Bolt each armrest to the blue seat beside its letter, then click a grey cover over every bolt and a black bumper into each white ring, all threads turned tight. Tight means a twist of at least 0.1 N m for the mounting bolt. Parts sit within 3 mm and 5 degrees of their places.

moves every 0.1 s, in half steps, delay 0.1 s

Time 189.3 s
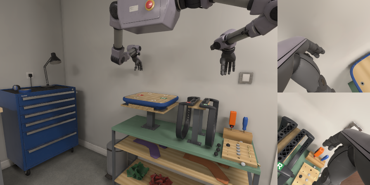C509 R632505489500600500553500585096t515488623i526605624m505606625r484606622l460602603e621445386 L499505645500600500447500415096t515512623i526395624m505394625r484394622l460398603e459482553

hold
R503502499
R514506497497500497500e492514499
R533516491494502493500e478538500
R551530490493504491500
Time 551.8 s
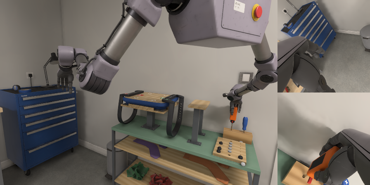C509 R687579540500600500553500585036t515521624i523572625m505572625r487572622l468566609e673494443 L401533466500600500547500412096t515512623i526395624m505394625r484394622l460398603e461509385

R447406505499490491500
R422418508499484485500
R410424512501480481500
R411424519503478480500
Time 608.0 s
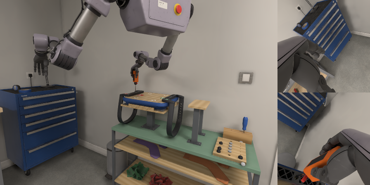C509 R491521616505599510428496569034t524524624i523574626m505572625r487568621l468566609e538492523 L346513501500600500556500417096t515512623i526395624m505394625r484394622l460398603e415489427

R501514498
R501514498500502500500
R501512496
hold
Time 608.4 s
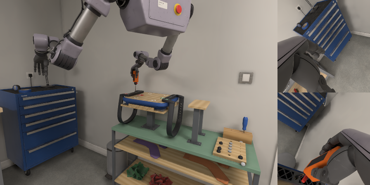C509 R491521616505599510428496569035t521523624i523573626m505572625r487569621l468566609e538492523 L346513501500600500556500417096t515512623i526395624m505394625r484394622l460398603e415489427

Rt503545478i498472491m500487496r500491497
R500498500500500500500
Rt509548477i498475492r500490497
hold
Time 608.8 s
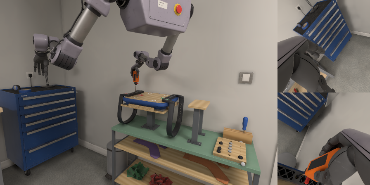C509 R491521615505599510427496568036t514520624i523570625m505572625r487572622l468566609e538491523 L347513501500600500556500417096t515512623i526395624m505394625r484394622l460398603e415489427

Rt514549476i498478493m500488496r500490497
hold
R499500502500504500500t515549476r500490497
R500500500500496500500
R500500500500488500500t515550475r500491497
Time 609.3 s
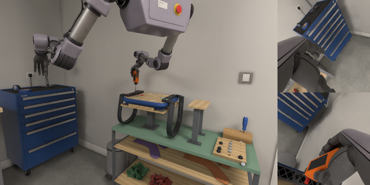C509 R491521616505599510426497567036t516520624i523570625m505572625r487572621l468566609e539491524 L346513501500600500556500417096t515512623i526395624m505394625r484394622l460398603e415489427

R500500500500484500500
R501500498502484501500
R499500497501486503500t510548476i498474492r500493498
R499500497499484502500
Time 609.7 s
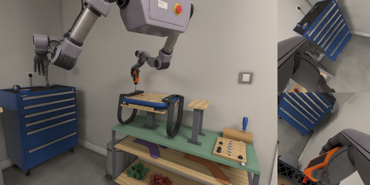C509 R492521616503599511417496555035t523522624i523573626m505572625r487570620l468566609e541490526 L346513501500600500556500417096t515512623i526395624m505394625r484394622l460398603e415489427

R498500499500484500500
R501500498500484500500i497471490m499488496r500494498
R501500498500482500500
R502500501500482500500t504545478m499488496r500495499
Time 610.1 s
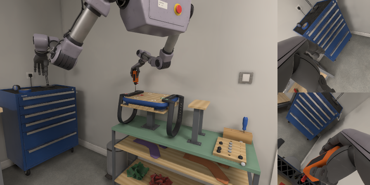C509 R491521615501599511410496542034t528524623i523574626m505571625r487567620l468566609e543489529 L346513501500600500556500417096t515512623i526395624m505394625r484394622l460398603e415489427

R502500501500482500500
R503498499500484500500t500543478i497469489r500496499
R501494498500492500500
R500488500t497542479r500497499
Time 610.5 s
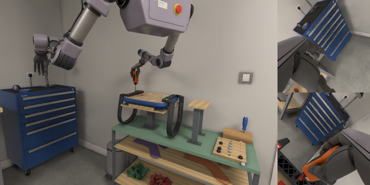C509 R492521615500599511405496530032t532526623i523574626m505570625r488564619l468566609e544487531 L346513501500600500556500417096t515512623i526395624m505394625r484394622l460398603e415489427

R500468500
R499452502500500500500
R499462502501494498500t495542479
R500480500499488497500
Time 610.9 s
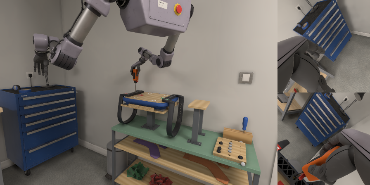C509 R492515615499599511404496529032t532526623i523574626m505570625r488564619l468566609e544486533 L346513501500600500556500417096t515512623i526395624m505394625r484394622l460398603e415489427

R502480501498480499500
R501474503498472499500t494543479
R501466503500468500500
R496466494501468503500
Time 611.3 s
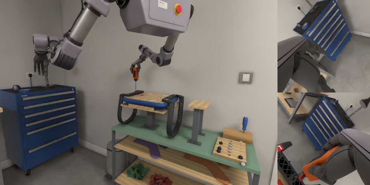C509 R492511615499599511401497513032t530525623i523574626m505570625r488564619l468566609e544482538 L346513501500600500556500417096t515512623i526395624m505394625r484394622l460398603e415489427

R483470468501474503500
R465480441500484500500t494543479i497469490m500488496r500497500
R451500427498506499500
R449516431498524499500
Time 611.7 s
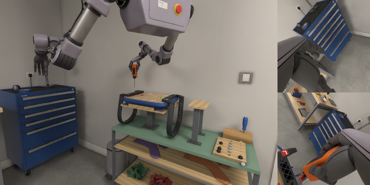C509 R487506607496599511400496498033t528525623i523574626m505571625r488566620l468566609e541485533 L346513501500600500556500417096t515512623i526395624m505394625r484394622l460398603e415489427

R455524440499532502500r500494498
R465524452500530500500
R480530473500524500500
R491532490500516500500
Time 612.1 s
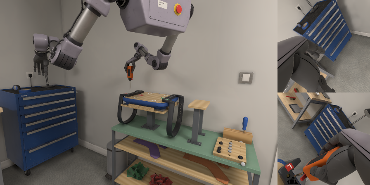C509 R478511595498599511402496519033t526525624i523574626m505571626r487566620l468566609e534493519 L346513501500600500556500417096t515512623i526395624m505394625r484394622l460398603e415489427

R498520499
hold
R500498500t495543479m500487495
hold
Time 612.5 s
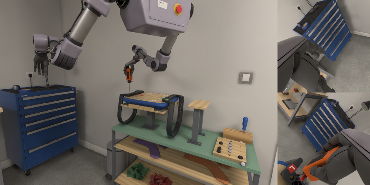C509 R478515595499599511403496524033t526525624i523574626m505571626r487566620l468566609e534494517 L346513501500600500556500417096t515512623i526395624m505394625r484394622l460398603e415489427

hold
hold
R501504492504498500500i498470490r500494498
R501510485506496500500
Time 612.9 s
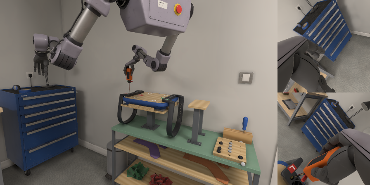C509 R478515594499599511403496524034t524524624i523574626m505572626r487568621l468566609e534494517 L346513501500600500556500417096t515512623i526395624m505394625r484394622l460398603e415489427

R499516485506496502500
R500514494
hold
R500502500
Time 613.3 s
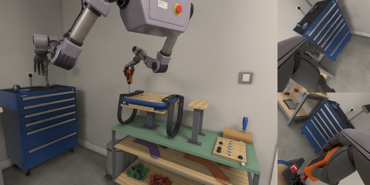C509 R478518592498599515403494522034t523524624i523574626m505572626r487569621l468566609e535496513 L346513501500600500556500417096t515512623i526395624m505394625r484394622l460398603e415489427

hold
hold
hold
R499502502t500544478
R499508502
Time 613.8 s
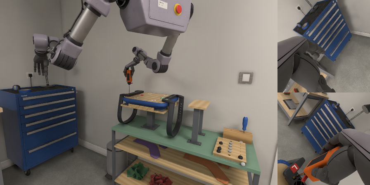C509 R478519592498599515403494522034t523524624i523574626m505572626r487569621l468566609e535496513 L346513501500600500556500417096t515512623i526395624m505394625r484394622l460398603e415489427

R499512502
R501514503
hold
R503512497499502497500
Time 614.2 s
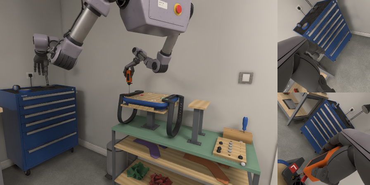C509 R478519593497599515403494522034t523524624i523574626m505572626r487569621l468566609e535496514 L346513501500600500556500417096t515512623i526395624m505394625r484394622l460398603e415489427

hold
hold
R501512498
hold
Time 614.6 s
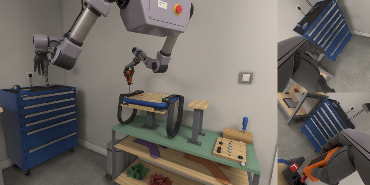C509 R478519593498599515403495523034t523524624i523574626m505572626r487569621l468566609e535496514 L346513501500600500556500417096t515512623i526395624m505394625r484394622l460398603e415489427

hold
hold
Rt501544478m500485494
hold
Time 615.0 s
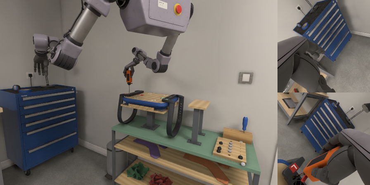C509 R478520593498599515403495522034t523524624i523574626m505572626r487569621l468566609e535496513 L346513501500600500556500417096t515512623i526395624m505394625r484394622l460398603e415489427

hold
hold
R501512498500502500500
hold
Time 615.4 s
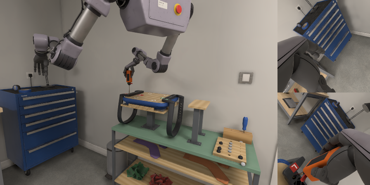C509 R478520593498599515403495523034t524524624i523574626m505572626r487568620l468566609e535496513 L346513501500600500556500417096t515512623i526395624m505394625r484394622l460398603e415489427

hold
R503512497500500500500
hold
hold
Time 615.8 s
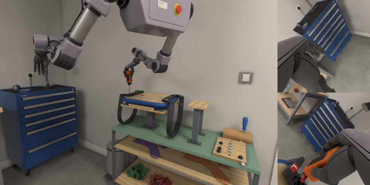C509 R478520593498599515403495523034t524524623i523574626m505572625r487568620l468566609e535496513 L346513501500600500556500417096t515512623i526395624m505394625r484394622l460398603e415489427

hold
hold
hold
R501512498500502500500
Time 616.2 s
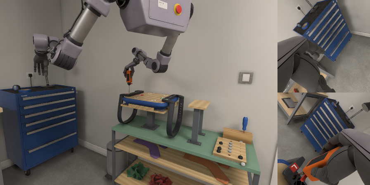C509 R478520593498599514403495523034t524524624i523574626m505572625r487568620l468566609e535496513 L346513501500600500556500417096t515512623i526395624m505394625r484394622l460398603e415489427

hold
hold
hold
hold
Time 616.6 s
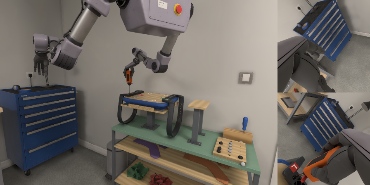C509 R478520593499599514403495524034t524524623i523574626m505572625r487568620l468566609e535496513 L346513501500600500556500417096t515512623i526395624m505394625r484394622l460398603e415489427

R501512498
hold
hold
hold
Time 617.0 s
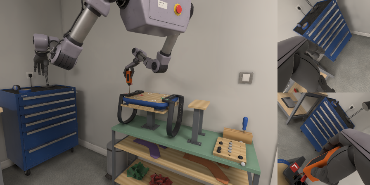C509 R478521593499599514403495524034t524524623i523574626m505572625r487568620l468566609e535496513 L346513501500600500556500417096t515512623i526395624m505394625r484394622l460398603e415489427

R503510499
hold
R501510498500502500500
R501512498
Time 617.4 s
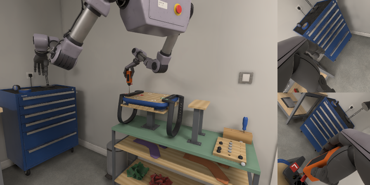C509 R478521593498599514403495525034t524524623i523574626m505572625r487568620l468566609e535496513 L346513501500600500556500417096t515512623i526395624m505394625r484394622l460398603e415489427

hold
hold
hold
hold
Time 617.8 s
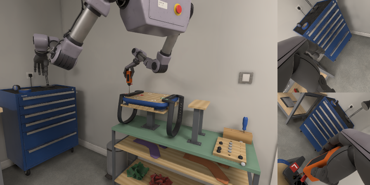C509 R478521593498599514403495525034t524524623i523574626m505572625r487568620l468566609e535496513 L346513501500600500556500417096t515512623i526395624m505394625r484394622l460398603e415489427

hold
hold
hold
R501512498500502500500
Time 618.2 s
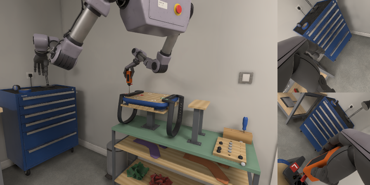C509 R478521593499599514403495525034t524524623i523574626m505572625r487568620l468566609e535496513 L346513501500600500556500417096t515512623i526395624m505394625r484394622l460398603e415489427

hold
hold
hold
Rt502545479r500494499
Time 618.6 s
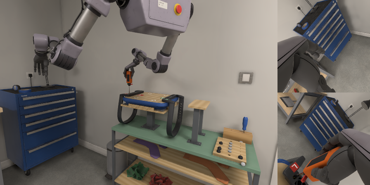C509 R478521593499599514403495525035t521523624i523573626m505572625r487570621l468566609e535496513 L346513501500600500556500417096t515512623i526395624m505394625r484394622l460398603e415489427

R500498500500500500500i498472491m500486495
hold
R497500501t510549477i498476492m500487495r500492498
Rt513550476i498479493
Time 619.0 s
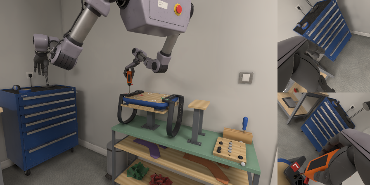C509 R478521593499599514403495524036t515520624i522570625m505571625r487572621l468566609e535496513 L347513501500600500556500417096t515512623i526395624m505394625r484394622l460398603e415489427

hold
Rt514550475r500492498
R500500500500494500500
R500500500500480500500
R500500500499470502500t513550475i498477493r500492498
